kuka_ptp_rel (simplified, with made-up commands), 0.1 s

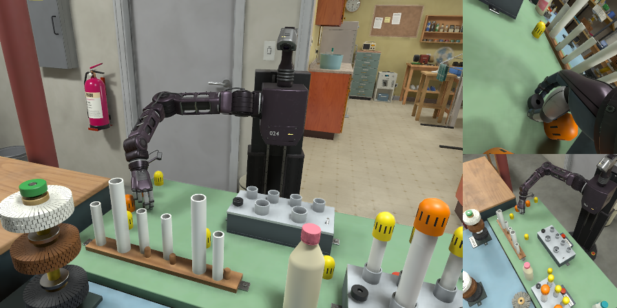R joints 111 93 -130 90 116 -41 -46, 407 -455 904, 0 0 -100, 89 46 0, 32, tips 13 16 105, 19 61 105, 5 61 105, -8 34 56, -18 33 50. Torso joints 676. Base. Camera 1281 -122 1451, -93 -6 -37, -8 100 3

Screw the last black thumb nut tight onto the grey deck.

PTP_REL {A1 -0.06, A2 -0.10, A3 -0.08, A4 -0.10, A5 0.17, A6 0.11, A7 -0.14}
GRIP(24.4)
SET_thumb({thumb_x 0.0, thumb_y 1.6, thumb_z 0.0})
SET_index({index_x 0.0, index_y -1.4, index_z 0.0})
SET_middle({middle_x 0.0, middle_y -1.4, middle_z 0.0})
